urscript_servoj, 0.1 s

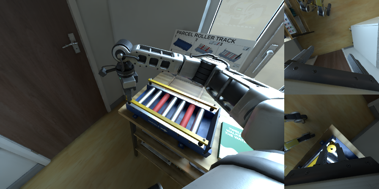R joints 75 29 -72 93 -103 101 -26, 466 -111 103, 0 0 -100, 100 -5 0, 27. L joints 152 63 -123 103 -60 107 -143, 359 329 340, 0 0 -100, 0 100 0, 110. Torso joints 420. Base. Head -23 44. Camera 116 -32 448, 67 -28 -69, -39 -92 0
servoj([1.3084, 0.5060, -1.2535, 1.6285, -1.7924, 1.7643, -0.4522]) # right
rq_move(193) # right
servoj([2.6444, 1.0916, -2.1421, 1.7914, -1.0397, 1.8748, -2.4966]) # left
rq_move(0) # left
set_torso([0.420])
set_base([0.000, 0.000, 0.0000])
set_head([-0.4002, 0.7598])

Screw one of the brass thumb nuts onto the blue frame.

servoj([1.2990, 0.5087, -1.2506, 1.6321, -1.8009, 1.7629, 0.0000]) # right
rq_move(254) # right
servoj([2.6439, 1.0898, -2.1419, 1.7899, -1.0391, 1.8745, -2.4967]) # left
set_base([0.000, 0.000, -0.0004])
set_head([-0.3992, 0.7597])
